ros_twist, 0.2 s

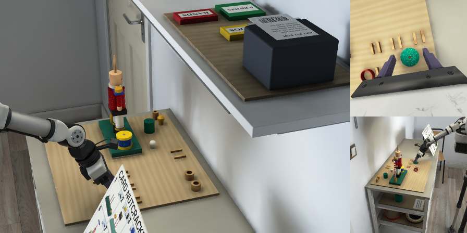R 630 -303 49, 50 -2 -87, -2 -100 0, 72. Base. Camera 351 -1685 1044, 28 83 -48, 95 -32 -1

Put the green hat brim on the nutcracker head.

twist: {linear: {x: 0.001, y: 0.004, z: -0.046}, angular: {x: 0.00, y: 0.00, z: 0.00}}
gripper: {position: 0.072}
cmd_vel: {linear: {x: 0.000, y: 0.000}, angular: {z: 0.00}}
